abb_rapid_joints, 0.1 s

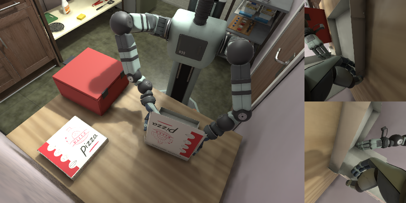R joints 122 16 20 114 -34 40 -139, 578 -45 77, 93 -4 -36, 4 100 -1, 20, tips 12 23 105, 17 55 105, 4 56 105, -11 55 102. L joints 125 -9 -25 98 -56 9 -106, 583 163 31, 70 9 -71, 11 97 23, 23, tips 14 -30 104, 16 -76 105, 3 -55 104, -11 -56 101. Torso joints 625. Base. Camera 939 41 800, -57 -14 -81, -35 93 8
T_ROB_R: MoveAbsJ [121.9,15.7,19.8,114.2,-33.6,40.2,-139.4], vmax, fine, tool0;
T_ROB_R: g_MoveTo 20.3;
T_ROB_R: Set_thumb [12.2,22.6,104.6];
T_ROB_R: Set_index [17.4,55.2,104.8];
T_ROB_R: Set_middle [3.8,55.7,104.9];
T_ROB_R: Set_ring [-10.9,55.0,102.1];
T_ROB_L: MoveAbsJ [125.3,-8.5,-25.0,98.4,-56.2,8.7,-105.6], vmax, fine, tool0;
T_ROB_L: g_MoveTo 22.8;
T_ROB_L: Set_thumb [13.9,-30.3,103.7];
T_ROB_L: Set_index [15.9,-76.1,105.0];
T_ROB_L: Set_middle [3.0,-55.5,103.9];
T_ROB_L: Set_ring [-11.0,-55.7,100.6];
Set_torso [625.2];
Set_base [0.0,0.0,0.0];

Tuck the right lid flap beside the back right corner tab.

T_ROB_R: MoveAbsJ [122.8,15.9,19.9,114.2,-31.6,38.7,-136.7], vmax, fine, tool0;
T_ROB_R: g_MoveTo 29.9;
T_ROB_R: Set_thumb [12.2,17.8,104.6];
T_ROB_R: Set_index [17.4,61.2,104.8];
T_ROB_R: Set_middle [3.8,60.7,105.1];
T_ROB_R: Set_ring [-10.9,62.0,102.1];
T_ROB_L: MoveAbsJ [129.3,-7.1,-23.9,103.0,-57.0,9.6,-100.2], vmax, fine, tool0;
T_ROB_L: g_MoveTo 32.5;
T_ROB_L: Set_thumb [12.6,-20.8,104.5];
T_ROB_L: Set_index [17.1,-73.4,105.0];
T_ROB_L: Set_middle [3.0,-58.0,105.1];
T_ROB_L: Set_ring [-11.0,-58.4,101.8];
Set_base [-0.1,0.2,0.0];
